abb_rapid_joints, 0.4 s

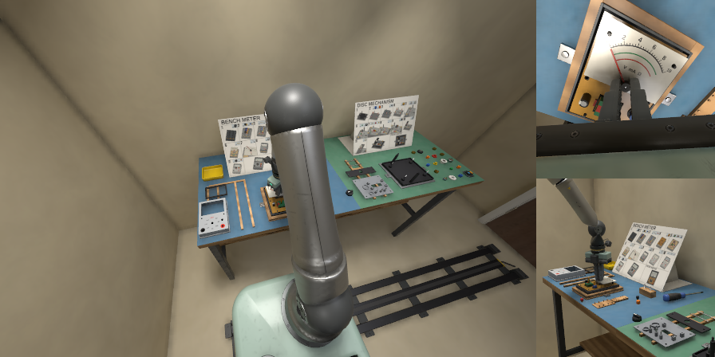R joints -8 33 -15 117 15 32 -49, 488 -42 61, 0 -1 -100, 51 -86 0, 10. Torso joints 518. Base. Head -14 48. Camera 9 131 727, 64 -16 -75, -24 -97 0
MoveAbsJ [-7.6,32.5,-15.4,117.2,14.9,32.2,-49.0], vmax, fine, tool0;
g_MoveTo 10.4;
Set_torso [518.2];
Set_base [0.0,0.0,0.0];
Set_head [-14.0,48.4];

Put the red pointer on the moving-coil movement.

g_MoveTo 25.4;
Set_base [0.0,-0.1,0.0];
